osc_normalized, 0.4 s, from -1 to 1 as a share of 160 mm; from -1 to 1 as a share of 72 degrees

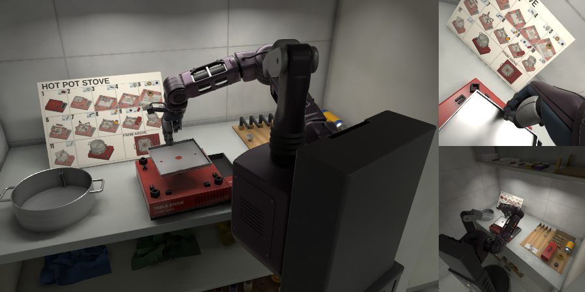R 534 -25 129, -16 5 -99, 94 -29 -17, 0, tips 13 34 104, 19 42 105, 5 44 104, -9 36 47, -18 36 43. Base. Camera -339 466 643, 69 -55 -47, -62 -79 1

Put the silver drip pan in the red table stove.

[-0.010, -0.022, -0.063, 0.025, 0.039, -0.039, 1.00, 0.000, 0.000, 0.000, 0.000, 0.000, 0.000, 0.000, 0.000, 0.000, 0.000, 0.000, 0.000, 0.000, 0.000, 0.000, 0.000, 0.000, 0.000]
